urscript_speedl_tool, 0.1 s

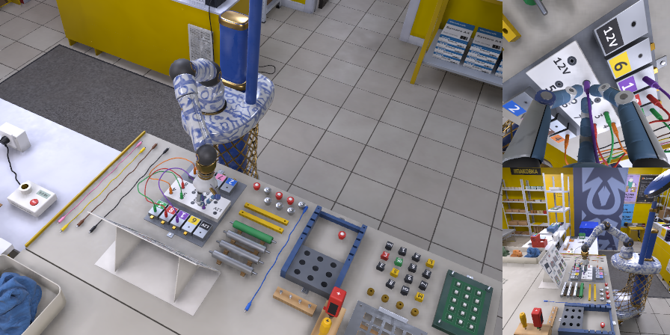R -123 1467 1209, -6 100 -1, -100 -6 -5, 13, tips 0 -14 146, 12 7 147, -12 7 146. Base. Camera 2382, 3 72 69, 100 -4 0

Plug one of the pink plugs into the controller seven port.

speedl(in_tool([-0.001, -0.080, -0.167, 0.00, 0.01, -0.04]), a=5)
rq_move(229)
set_thumb([0.000, 0.000, 0.000])
set_index([0.000, 0.000, 0.000])
set_middle([0.000, 0.000, 0.000])
set_base([0.000, 0.000, 0.00])
